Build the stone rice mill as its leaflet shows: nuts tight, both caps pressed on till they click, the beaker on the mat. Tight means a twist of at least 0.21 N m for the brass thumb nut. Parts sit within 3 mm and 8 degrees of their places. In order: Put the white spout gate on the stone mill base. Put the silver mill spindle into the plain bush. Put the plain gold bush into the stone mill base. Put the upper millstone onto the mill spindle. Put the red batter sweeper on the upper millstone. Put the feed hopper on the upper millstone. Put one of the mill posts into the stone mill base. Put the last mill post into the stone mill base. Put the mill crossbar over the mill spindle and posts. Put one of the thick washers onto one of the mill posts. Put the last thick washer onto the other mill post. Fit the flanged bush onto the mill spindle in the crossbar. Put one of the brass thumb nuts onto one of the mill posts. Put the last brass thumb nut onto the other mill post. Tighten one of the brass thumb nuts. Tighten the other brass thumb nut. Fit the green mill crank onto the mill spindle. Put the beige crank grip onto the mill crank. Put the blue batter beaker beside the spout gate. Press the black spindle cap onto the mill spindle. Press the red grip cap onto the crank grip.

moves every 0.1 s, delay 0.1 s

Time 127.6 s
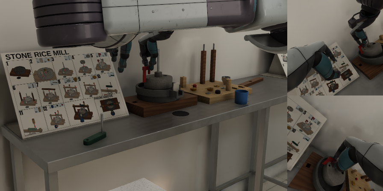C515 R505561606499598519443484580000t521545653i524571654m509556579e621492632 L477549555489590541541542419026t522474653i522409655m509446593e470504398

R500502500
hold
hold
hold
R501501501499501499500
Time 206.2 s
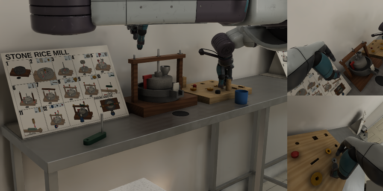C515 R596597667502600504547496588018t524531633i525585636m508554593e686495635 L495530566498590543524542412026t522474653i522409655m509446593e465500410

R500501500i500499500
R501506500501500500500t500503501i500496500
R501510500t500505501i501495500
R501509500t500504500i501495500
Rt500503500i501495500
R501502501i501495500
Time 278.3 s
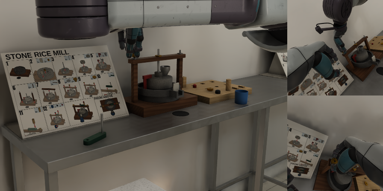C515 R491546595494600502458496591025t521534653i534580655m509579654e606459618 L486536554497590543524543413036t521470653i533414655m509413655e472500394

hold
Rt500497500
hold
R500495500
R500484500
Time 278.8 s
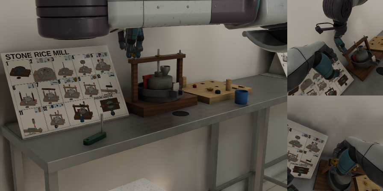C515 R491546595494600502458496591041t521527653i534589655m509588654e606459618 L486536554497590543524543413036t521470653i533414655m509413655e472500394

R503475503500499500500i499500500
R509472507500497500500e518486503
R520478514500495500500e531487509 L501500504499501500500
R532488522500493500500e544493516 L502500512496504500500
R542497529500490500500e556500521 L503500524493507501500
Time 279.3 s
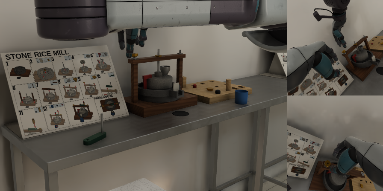C515 R496535598494600502454496588041t521527653i533589655m509588654e613454620 L486536554498590543523542412036t521470653i533414655m509413655e472501394

R546500533500489499500e562503521 L503500535490510502500
R548501534501488499500e565507519 L504501542489512503500
R548500534501488499500e567508516 L504500544488513503500
R548500533500488499500e568511513 L505501544487513503500
R548498532500489500500e568510508 L506499544487513503500
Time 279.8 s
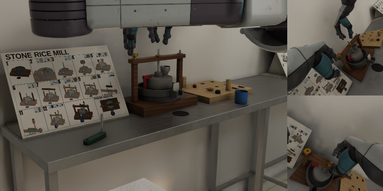C515 R519535615494600502437495577041t521527653i533589655m509588654e643456629 L488537572501597526504526404036t521470653i533414655m509413655e462501417

R549501532500489500500e569513505 L506500543488513502500
R548500533500488499500e566513501 L505500539489512502500
R548499533500488499500e565516498 L504500534491510502500
R548500532501488499500e563518495 L503501528492508502500
R548500532501489500500e561519492 L502499521494506502500
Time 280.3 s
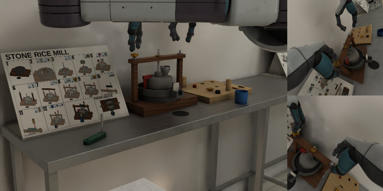C515 R543535631495600502422495563041t521527653i533589655m509588654e677462631 L491538590501600507484507402036t521470653i533414655m509413655e457499449

R548500532500490499500e557519490 L502499515496505501500
R548503532500491499500e553519488 L501500509498503501500
R547510531500492499500e549520487
R543520529500492500500
R537531525500492500500
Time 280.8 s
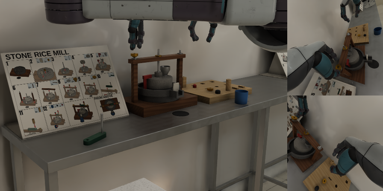C515 R566537647495600502413495549041t521527653i533589655m509588654e705472626 L491537596499600501477501403036t521470653i533414655m509413655e457497460

R529542520500492499500
R519551514500493499500e510520498
R510555508500494499500e503514501
R504558503e497514504
R501556501e493515506
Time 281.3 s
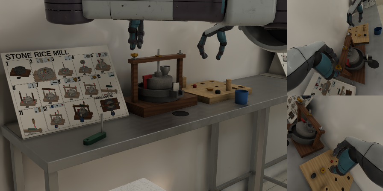C515 R577560654496600501407496538041t521527653i533589655m509588654e715483624 L491537596499600502478501403036t521470653i533414655m509413655e457497460

R501557500e490515507
R500551500501500500500e489513506
R500544500
R500532500
R500523500
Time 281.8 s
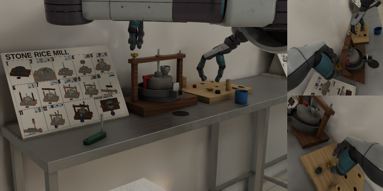C515 R577585654496600502407496537041t521527653i533589655m509588654e710490627 L491538596499600502478501403036t521470653i533414655m509413655e457498460

R500516499
R500510499
R500505500
hold
hold
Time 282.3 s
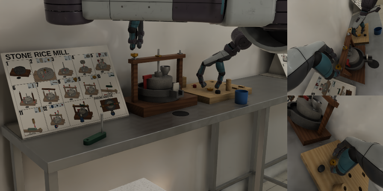C515 R577591654496600502407496537041t521527653i533589655m509588654e709493628 L491537596499600502478501403036t521470653i533414655m509413655e457498460

R500500500
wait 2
R500504500t500503500i500496500m500497500
R501508500t500505500i500494500m500495500
R501509500i500494500
R500506500t500504500i500494499m500495500
R500503500t500504500i500494500m500495500
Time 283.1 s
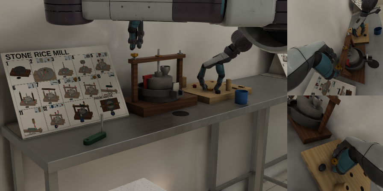C515 R577594654496600502407496537031t521532653i533583655m509584654e708494628 L491537596499600502478501403036t521470653i533414655m509413655e457498460

R500502500t500504500i500494500
Rt500504500m500495500
Rt500505500i500499500m500495500
Rt500501500m500495500
Rt500504499i500497499m500500499
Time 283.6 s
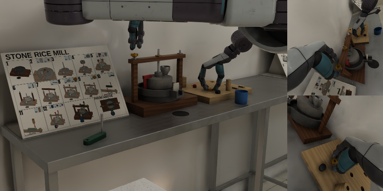C515 R577594654496600502407496537023t521534654i534578655m509578655e708494628 L491537596499600502478501403036t521470653i533414655m509413655e457498460

Rt501508498i500494499m500499499
Rt501513497i499493498m499497498
Rt501513497m499495498
Rt501513497i499494498m499494498
hold
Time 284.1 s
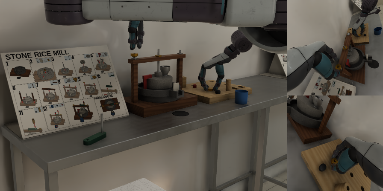C515 R577594654496600502407496537021t521535653i534576655m509577654e708494628 L491537596499600502478501403036t521470653i533414655m509413655e457498460

hold
R500490500e501494499
R500476500e505488497
R499458500
R499449498500499500500
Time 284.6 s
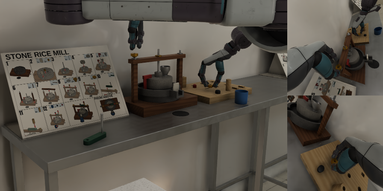C515 R577588654496600502407496538021t521535653i534576655m509577654e709492627 L491537596499600502478501403036t521470653i533414655m509413655e457498460

R494443497500496500500e507481494
R488443494500494500500e499480498
R478447489499492500500e490479502
R469454485499492499500e479481507
R461461481499491499500e470480510
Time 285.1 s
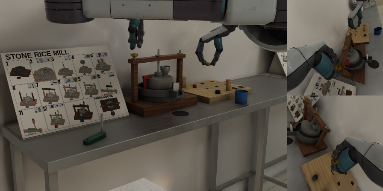C515 R572562651495600502405495529021t521535653i534576655m509577654e711483626 L491537596499600502478501403036t521470653i533414655m509413655e457497460

R456464479500489500500e464480511
R455469477500488500500e460482511
R455470478500487501500e460485510
R459472479500488501500e463487508
R464476482500489500500e467488506
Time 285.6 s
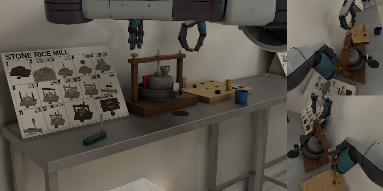C515 R550545640496600501401496510021t521535653i534576655m509577654e693474631 L491537596499600502478501403036t521470653i533414655m509413655e457497460

R472482485500492500500e474491504
R478486489500494501500e480495503
R488497494e488499502
R494505497499498500500
R499509500
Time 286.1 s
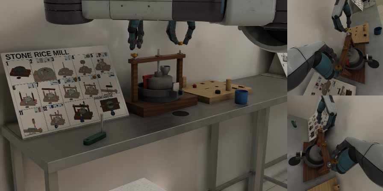C515 R539539634496600501400496499021t521535653i534576655m509577654e681470633 L491537596499600502478501403036t521470653i533414655m509413655e457497460

R499506501
R500503501
R500502499
hold
R500501500
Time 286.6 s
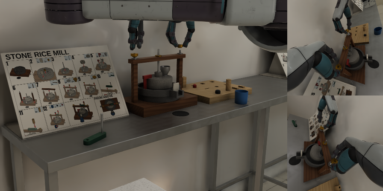C515 R539542634496600500400496498021t521535653i534576655m509577654e680471633 L491537596499600502478501403036t521470653i533414655m509413655e457497460

hold
hold
hold
hold
R501502499499500501500
R501504499498500501500
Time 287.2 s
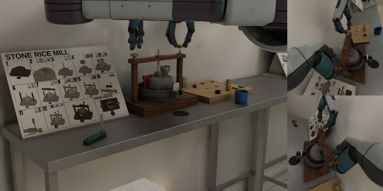C515 R539542634496600500400496498021t521535653i534576655m509577654e680472633 L491537596499600502478501403036t521470653i533414655m509413655e457497460

R501505500
hold
R500503500
R500503500
R500504500
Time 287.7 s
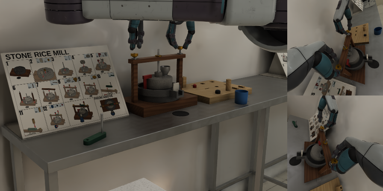C515 R539544634495600498400495499021t521535653i534576655m509577654e680473634 L491537596499600502478501403036t521470653i533414655m509413655e457497460

R500503500
R500504500
R500505500t502513497i498493498m500496498
R500505500
R500503500
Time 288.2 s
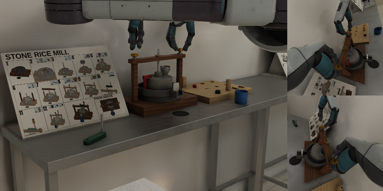C515 R539546634495600498400495499021t521535653i533576655m509577654e680474634 L491537596499600502478501403036t521470653i533414655m509413655e457497460

hold
R500502500t502509498i500495498m500497499
Rt502510497i499494498
Rt502512497i499493498m500496499
Rt502513497m500495499
R500501500500506500500
R500502500499517500500e499482496
R500502499499526500500e499482496
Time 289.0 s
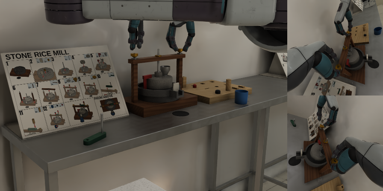C515 R539546634495600499400495504021t521536653i533576655m509577654e680474634 L491537596499600502478501403036t521470653i533414655m509413655e457497460

R500502499500530500500e499500500
R500502500500533500500
R500502501500535500500
R499501501500539500500
R498502499500542500500
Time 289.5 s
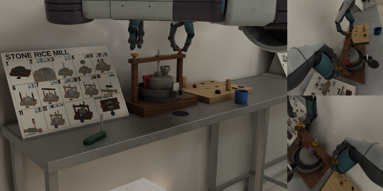C515 R539546634494600500417495555021t521536653i533576655m509577654e679471633 L491537596499600502478501403036t521470653i533414655m509413655e457497460

R498502499501546500500e458490502
R499502499501549499500
R499502500500550499500e441487498
R499502500500550499500
R499502500500542498500e447493495
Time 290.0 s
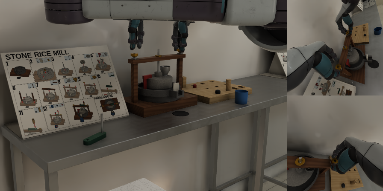C515 R539546634495600503482496598021t521536653i533576655m509577654e660467634 L491537596499600502478501403036t521470653i533414655m509413655e457497460

R499502499500532498500
R500502500501519498500
R500502500501509499500
hold
hold
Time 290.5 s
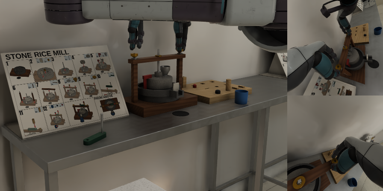C515 R539546634497600505521496598021t521536653i533576655m509577654e643466632 L491537596499600502478501403036t521470653i533414655m509413655e457497460

R500502501500500499500
R500502500499500499500t502508499i499495499m500496499 Lt500498500i500503499m500503500
R500504499497500498500t500502500i500499500m500499500 L499501501m500501500
R500505499495495497500t500499500i500501500m500501500 L499501501500495499500t500501500i500502500
R500505500497482497500e515500502 L500503501500481499500t500498500i500501500m500502500
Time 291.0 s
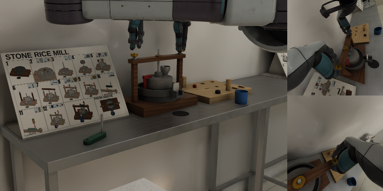C515 R539546634499600503521497598022t520535653i533576655m509578655e643466632 L491537596499600502478501402033t521469653i533416654m509415655e457497460

R501503501499468499500t500499500i500501500m500501500e531500504 L500505500500468500500t500495499i500502500m500504499e499501499
R502500500500460500500i500501500m500501500 L502505500500460501500t500500501i500501500m500501500e500502505
R503499500500458501500t500497500i500503500m500504500 L503505500500457501500t500501500m500501500e501499514
R501499501500457501500i500504500 L502505501500456501500t500501500m500499500e502494522
R501500502499455501500i500503500 L500506501500454501500t500499500e504495532
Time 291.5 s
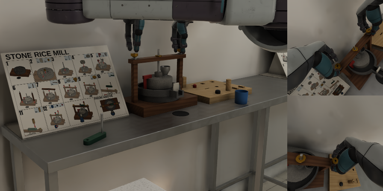C515 R539547634501600501464499593027t520532653i534579655m509581655e657467634 L491540596500600501536501407031t521468653i533417655m509417654e457497462

R500501501499453501500t500501500e545509499 L500506501500452501500t500499500e506496540
R501499501499455502500i500502500m500501500e539506498 L501505501500453501500e508497546
R501499500499460502500t501502500 L502504501499458502500e509499545
R501499501499464502500 L501504501499463502500e511501544
R500499501499465501500 L500504501499466501500e511500539
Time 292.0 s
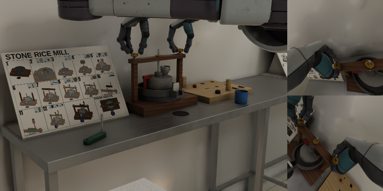C515 R540547634501600501411500545030t521532653i534583655m509583655e675470634 L492542596500600502590501457030t521467653i533417655m509417654e460496480

R500499502499466501500 L500505501499473501500e510494531
R499499501499467501500 L500504501499480501500e509487524
R499500501499468501500e500533507 L500503500499484501500e507485518
R500501501499467501500e495544508 L500503499499487500500e506486514
R501502501499464500500 L500502500499493500500
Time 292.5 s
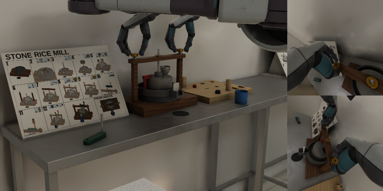C515 R539547634500600501401500489030t521533653i534583655m509583655e678477635 L492544596499600502600501496030t521467653i533417655m509417654e464493493

R500499502499462500500 L500500501
R499500500499459500500
R498501499499454499500e458518505
R498501499499450499500e450511503
R497500500499456499500
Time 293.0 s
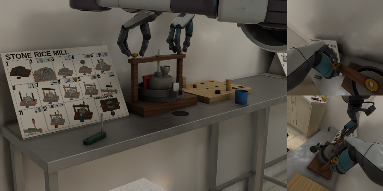C515 R540547634499600500432500427030t521533653i534583655m509583655e668492638 L492545596499600501600501500030t521467653i533417655m509417654e465491495

R498499501499467499500
R499501500500482499500
R500499499500493499500
hold
hold
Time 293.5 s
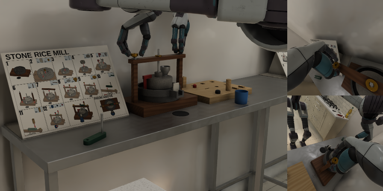C515 R539547634499600499465499406030t521533653i534583655m509583655e653495638 L492545596499600501600501500030t521467653i533417655m509417654e465491495

hold
R500500500t500502500i500497500m500498500 L500501501t500499500i500502500m500501500e501496502
R501499500t500506500i500494500m500495500e499496500 L501500502t500495500i500505500m500504500e501492503
Ri500494500m500495500 Li500505500e502493503
Rt500505500i500493500m500495500 L501499502500500500500t500496500i500501500m500504500
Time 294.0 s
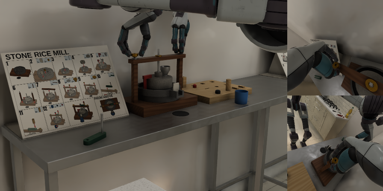C515 R539547634500600499465499406024t521536653i534580655m509581655e653495638 L492545596499600500600501500026t521465653i533419655m509419654e465489495

R500500499t500501499i500498499m500499499 Lt500501500m500504500
R499500499500503499500t501508498i499496498m500496498 L500500500500503500500m500504501
R499501500500518499500t501515495i499494497m499494497 L499501500500518500500m500504500
R500501500500535500500t502519495i499492498m499492497e537495500 L499501499500535500500t501494499i500504499m500501499e488497465
R501500500501546501500t502517495i499493498 L500501498500545500500t501488498i500506499m500503498
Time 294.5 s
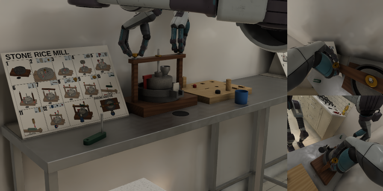C515 R539547634501600499451500413020t521537653i534577654m509578654e655494638 L492545597499600500599501485023t521465653i533419655m509424655e465489493

R501500499501548501500t503517495i498492498e548486497 L501499498500548500500t501484496i499508498m500504497e486502449
R500501499500546502500 L499500498501546499500t501485496i499509498m500507497
R500501500500541502500 L498500499501541499500t501485496i498510497e491505456
R500501500500537502500 L498500500501537499500
R500500500500535501500e517477495 L499499500501536499500
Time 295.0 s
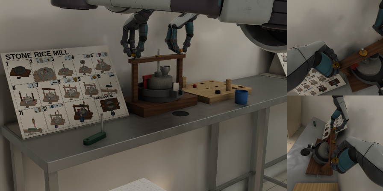C515 R539547634501600500404500471019t521538653i534577655m508578654e675487637 L492545596498600500561502421019t522461653i534421655m509423654e459490472

R500501499500535501500 L499500500501535498500t501485495
R500500500501535501500 L498500500501534498500
R500501499501534500500 L498500500501534498500e498505483
R500501500501535500500 L499500500501535499500
R500501501501536500500 L499500501500537499500
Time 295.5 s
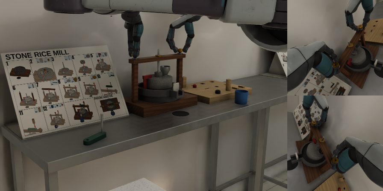C515 R539547634500600500404500529018t521539653i534577655m508578654e679478635 L491545596498600501506501400019t522461653i534421655m509424654e457492460

R500501501501538500500 L499500501500538499500
R500501501501539499500 L499500501500539499500
R499502500501541499500e466491502 L499500501500540499500e502533521
R499502500501542499500 L499500501499542499500e505548532
R499502500501546499500 L499501500499546499500e509550543
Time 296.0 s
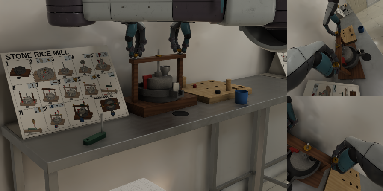C515 R539547634499600500437500578018t521539653i534577655m508578654e670475635 L491545596498600502449501414019t522461653i534421655m509424654e457499463

R500502500500552498500 L499501500499552499500
R500502500500550498500e442494496 L500500501499550499500
R500502500500540498500 L501499501498540500500
R501501500501526498500 L501499500498526500500
R501501499
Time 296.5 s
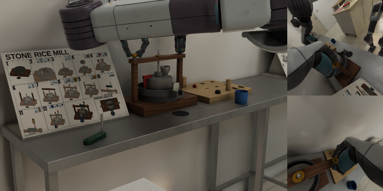C515 R539547634499600500515500599018t521539653i534577655m508578654e647471634 L491546596501600503402501480019t522461653i534421655m509424654e462513484

L501499500499504501500
Lt500491497i499506498m500504498
hold
hold
R500500500t501508498i499495499m500497499 L499499500t500495499i500503499m500502499
R500500499500498499500t500501500i500499500m500499500 L498499500500497500500t500499500i500500501m500500501
